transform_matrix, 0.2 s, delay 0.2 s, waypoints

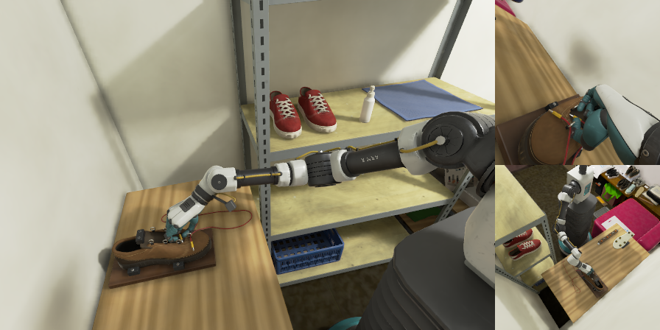R 559 -497 84, 38 4 -92, 86 34 37, 5, tips 17 33 107, 18 62 108, 7 44 74, -10 41 65, -22 40 58. Base. Camera 501 34 734, -26 -74 -62, -93 37 -6
matrix: -0.333 0.862 0.381 0.559 0.938 0.344 0.041 -0.497 -0.096 0.371 -0.924 0.084; gripper: 0.005; thumb: 0.017 0.033 0.107; index: 0.018 0.062 0.108; middle: 0.007 0.044 0.074; ring: -0.010 0.041 0.065; little: -0.022 0.040 0.058
base: 0.000 0.000 0.000

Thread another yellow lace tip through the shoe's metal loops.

matrix: -0.081 0.947 0.312 0.561 0.973 0.143 -0.182 -0.507 -0.217 0.289 -0.932 0.088; gripper: 0.000; thumb: 0.018 0.038 0.105; index: 0.019 0.058 0.106; middle: 0.007 0.044 0.071; ring: -0.010 0.041 0.062; little: -0.021 0.040 0.057
base: 0.000 0.000 0.001
